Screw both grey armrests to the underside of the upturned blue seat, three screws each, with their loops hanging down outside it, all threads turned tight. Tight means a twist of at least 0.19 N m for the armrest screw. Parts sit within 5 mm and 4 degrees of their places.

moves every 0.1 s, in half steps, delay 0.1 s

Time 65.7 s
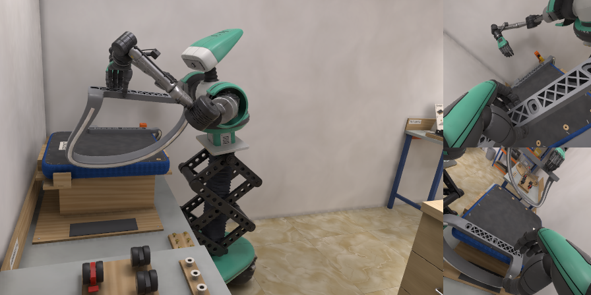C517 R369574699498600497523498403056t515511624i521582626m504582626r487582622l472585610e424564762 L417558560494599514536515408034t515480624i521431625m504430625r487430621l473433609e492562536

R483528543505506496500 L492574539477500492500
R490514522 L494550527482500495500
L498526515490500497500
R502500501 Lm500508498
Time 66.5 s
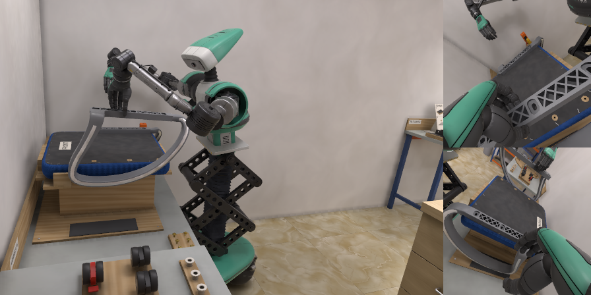C517 R365579707500600500519500402056t515511624i521582626m504582626r487582622l472585610e425565763 L415573567500600499536500407034t516480624i521431625m504431625r487431621l473433609e492565536

hold
L502492501
hold
L501492503
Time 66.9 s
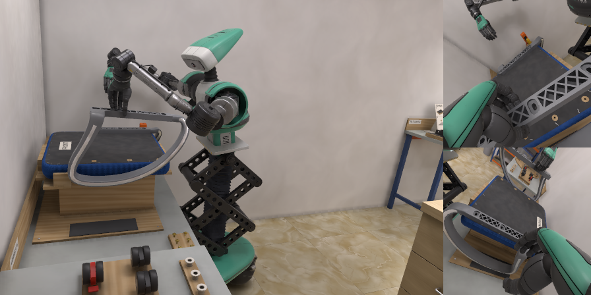C517 R365579707500600500519500402056t515511624i521582626m504582626r487582622l472585610e425565763 L415573567500600499536500407034t516480624i521431625m504431625r487431621l473433609e492565536

hold
hold
L499508502497500498500
L499526502497500496500
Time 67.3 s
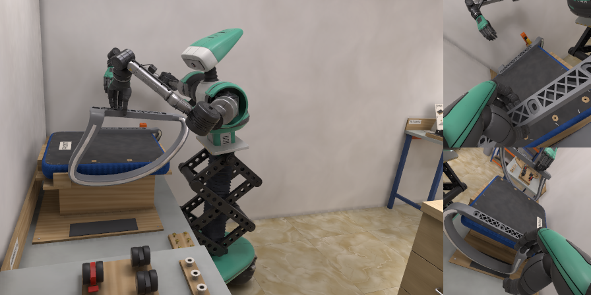C517 R365579707500600500519500402056t515511624i521582626m504582626r487582622l472585610e425565763 L415572567500600499536500407034t516480624i521431625m504431625r487431621l473433609e492565536

L495556504497500494500
L491580504497500494500
L489598508496502491500e504526500
L487602507496502491500e499526502
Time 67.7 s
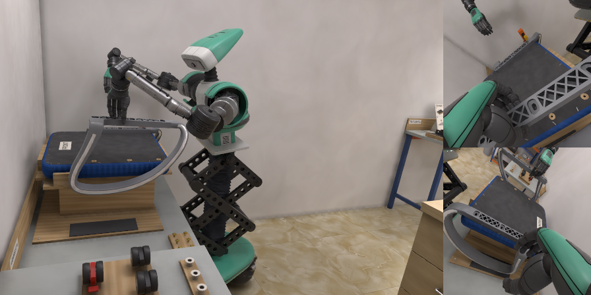C517 R365579707500600500519500402056t515511624i521582626m504582626r487582622l472585610e425565763 L414586567503600498536497407034t516480624i521431625m504431625r487431621l473433609e493570536

L489598508495502493500e498528503
L491592509497502494500e495526504
L492574510
L493560508
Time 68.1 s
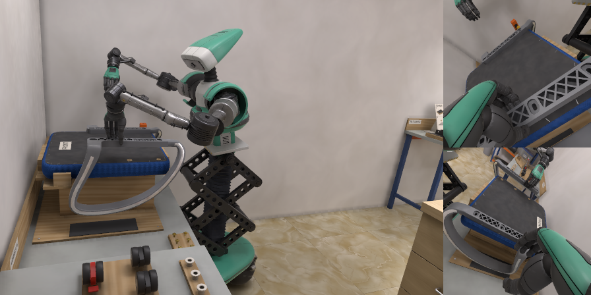C517 R365579707500600500519500402056t515511624i521582626m504582626r487582622l472585610e425565763 L412607569508600497534494406034t516480624i521431625m504431625r487431621l473433609e493575536

L496538507
L497522505
L498506503
L501500503t501466489m500507498r501502500l500501500
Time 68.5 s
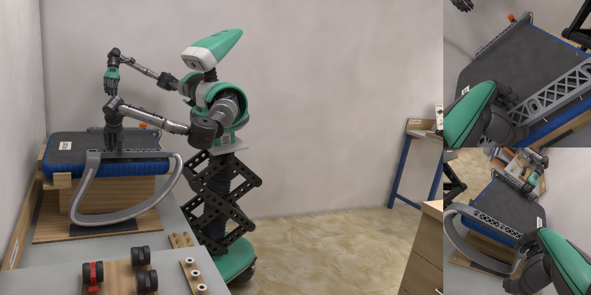C517 R365579707500600500519500402056t515511624i521582626m504582626r487582622l472585610e425565763 L411616570508600497534494406034t516480624i521431625m504431625r487431621l473433609e493578537

hold
L502494501
hold
hold
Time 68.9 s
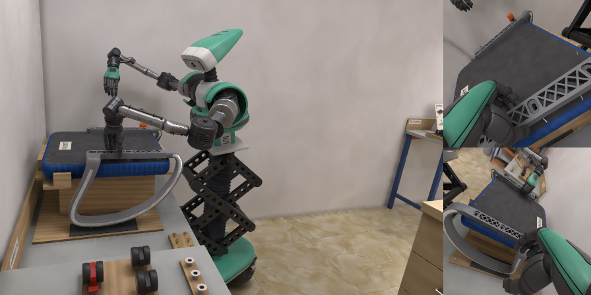C517 R365579707500600500519500402056t515511624i521582626m504582626r487582622l472585610e425565763 L411616570508600497534494406034t516480625i521431625m504430625r488430622l473433609e493578537

hold
L500494500
hold
hold
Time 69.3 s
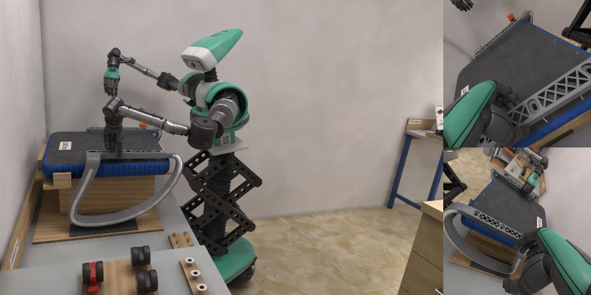C517 R365579707500600500519500402056t515511624i521582626m504582626r487582622l472585610e425565763 L411616570508600497534494406034t516480625i521431625m504430625r488430622l473433609e493578537

hold
L502496501
L503498499497498496500
L505502498
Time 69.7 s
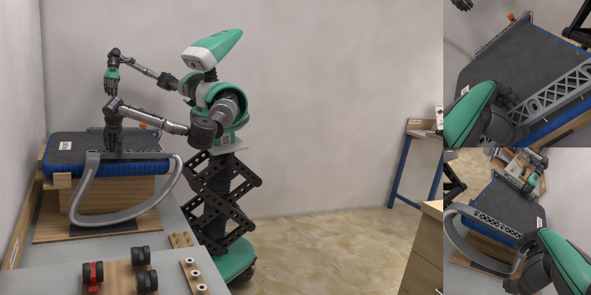C517 R365579707500600500519500402056t515511624i521582626m504582626r487582622l472585610e425565763 L411616570508600497534494406034t516480625i521431625m504430625r488430622l473433609e493578537

L505506498
L503508499498498499500
L503506499
L502504501
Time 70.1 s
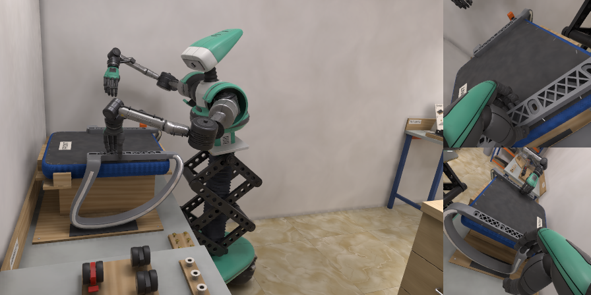C517 R365579707500600500519500402056t515511624i521582626m504582626r487582622l472585610e425565763 L411618569509600497535494407034t515480625i521431625m504430625r488430622l473433609e494578537

L502502501
hold
hold
hold
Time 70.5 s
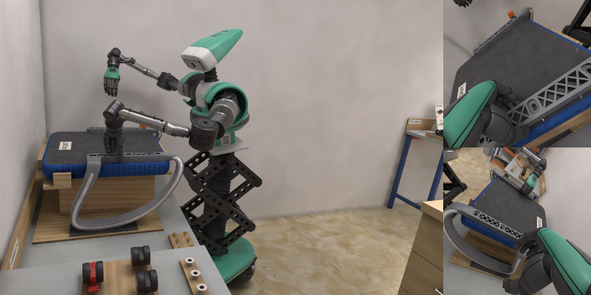C517 R365579707500600500519500402056t515511624i521582626m504582626r487582622l472585610e425565763 L411619569509600497536494407034t515480625i521431625m504430625r488430622l473433609e494579536

hold
hold
hold
L502498501
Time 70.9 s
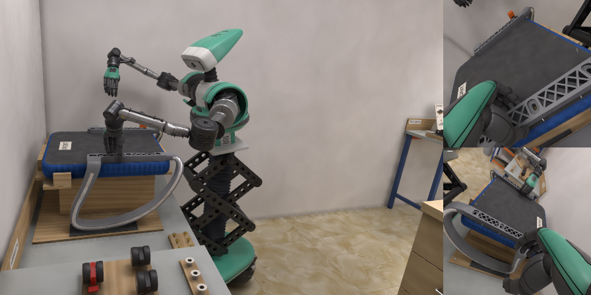C517 R365579707500600500519500402056t515511624i521582626m504582626r487582622l472585610e425565763 L411619569509600497536494407034t515480625i521431625m504430625r488430622l473433609e494579536

hold
hold
hold
hold
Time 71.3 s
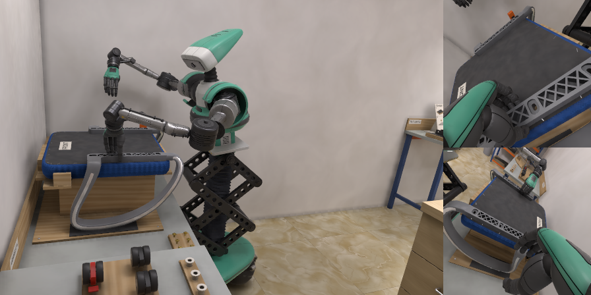C517 R365579707500600500519500402056t515511624i521582626m504582626r487582622l472585610e425565763 L412619569509600497536494407034t515480625i521431625m504430625r488430622l473433609e494579536

hold
hold
hold
hold
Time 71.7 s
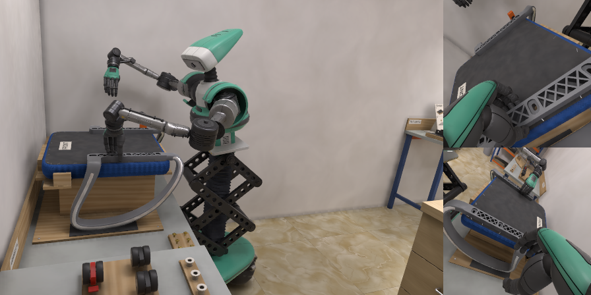C517 R365579707500600500519500402056t515511624i521582626m504582626r487582622l472585610e425565763 L412619569509600497536494407034t515480625i521431625m504430625r488430622l473433609e494579536

hold
hold
Lt500476493i500512497m500505499r500502500
Lt500493499i500503500m500501500r500501500
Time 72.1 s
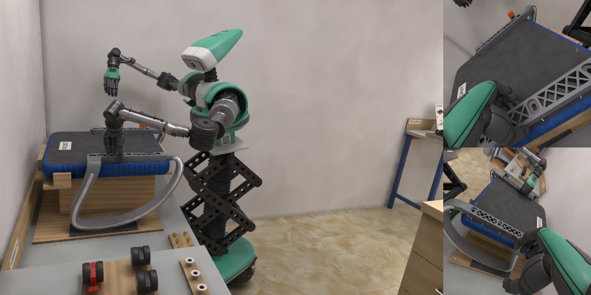C517 R365579707500600500519500402056t515511624i521582626m504582626r487582622l472585610e425565763 L412619569509600497536494407034t515480625i521431625m504430625r488430622l473433609e494579536

Lt500501500i500499500m500499500r500499500l500499500
Lt500501500i500499500m500499500r500498500l500498500
Lt500501500i500498500m500498500r500497500l500497500
Lt500502500i500498500m500497500r500497500l500497500
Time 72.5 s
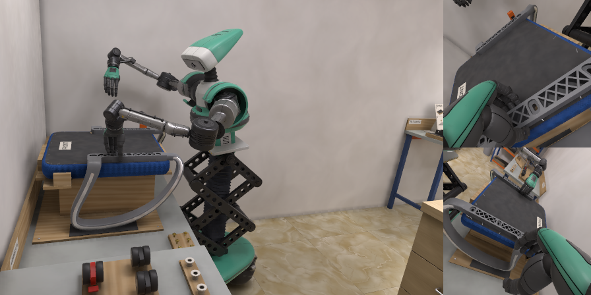C517 R365579707500600500519500402056t515511624i521582626m504582626r487582622l472585610e425565763 L412619569509600496536493407039t516482625i521429625m504429625r488429622l473432609e494579537

Lt500506499i500494500m500494500r500494500l500492500
Lt500508499i500489499m500489500r500490500l500488500
Lt500506500i500491500m500492501
Lt500502500i500495500m500495500l500494500
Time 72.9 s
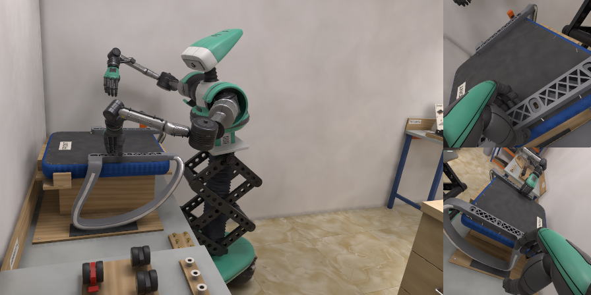C517 R365579707500600500519500402056t515511624i521582626m504582626r487582622l472585610e425565763 L412619569509599496536493407050t515487624i521423625m504422625r488422622l473424609e494579537

Lm500499500l500496500
Ll500497500
L500496500
L501488498
L501476498
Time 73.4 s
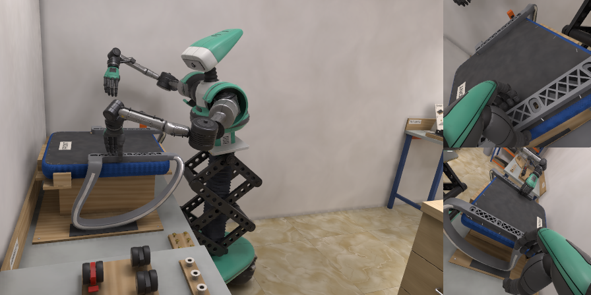C517 R365579707500600500519500402056t515511624i521582626m504582626r487582622l472585610e425565763 L412619569510599496536493407057t515489624i521417625m504418625r488418622l473416609e494579537

L502456501
L502442501
L502440501
L500452500
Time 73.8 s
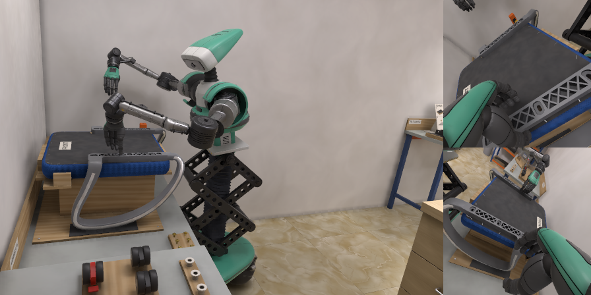C517 R365579707500600500519500402056t515511624i521582626m504582626r487582622l472585610e425565763 L412611569509599496536493407057t515489624i521417625m504418625r488417622l473415609e493576536

L500470500
L500486500
L500494500
hold
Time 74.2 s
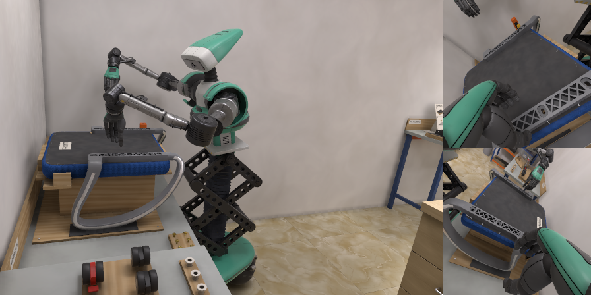C517 R365579707500600500519500402056t515511624i521582626m504582626r487582622l472585610e425565763 L412604569509599496536493407057t515489624i521417625m504418625r488417622l473415609e492574536

hold
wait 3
L500504500
hold
hold
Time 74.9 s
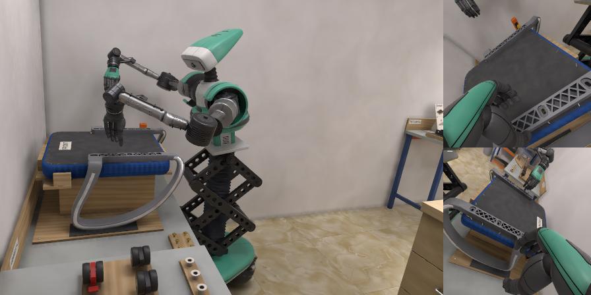C517 R365579707500600500519500402056t515511624i521582626m504582626r487582622l472585610e425565763 L412604569510599496536493407057t515489624i521417625m504418625r488417622l473415609e492575537

hold
R504504489500498500500t500503500i500497500m500497500r500497500l500498500
R509510471500496500500t500504500i500498500m500499500l500496500
R517518445500492500500t500514499i500493499m500496499
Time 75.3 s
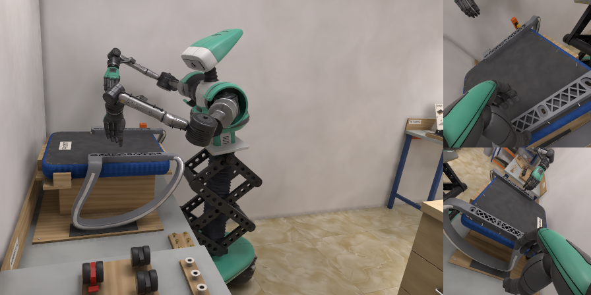C517 R366580706500600500520500402054t515512624i521580626m504581626r487581622l472584610e424565763 L412604569510599496536493407057t515489624i521417625m504418625r488417622l473415609e492575537

R523526426500490500500t500501500i500499500m500499500
R530534409500488500500t500510499i500493499m500495499e481510480
R534536402500486500500t500496500i500502500m500499500e477508476
R534536402500486500500
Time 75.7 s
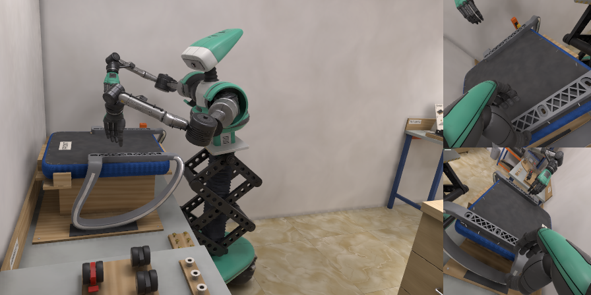C517 R371585690500600500528500404041t515521624i521575625m504577625r487579622l472581610e422567760 L412604569510599496536493407057t515489624i521417625m504418625r488417622l473415609e492575537

R532540406500488500500
R530544414498492499500
R529548423498496499500
R525544438t500499500
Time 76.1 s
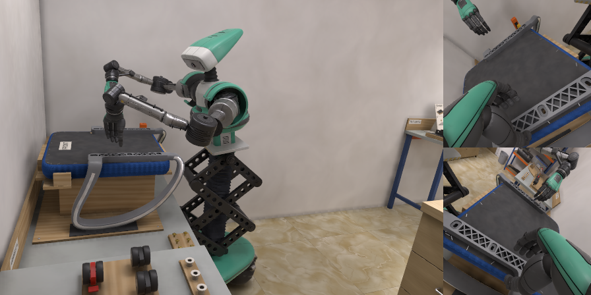C517 R378595669500600500535500406047t515516624i521578625m504578625r487579622l472581610e416572752 L412604569510599496536493407057t515489624i521417625m504418625r488417622l473415609e492575537

R519538453
R511524472
R506512485
hold
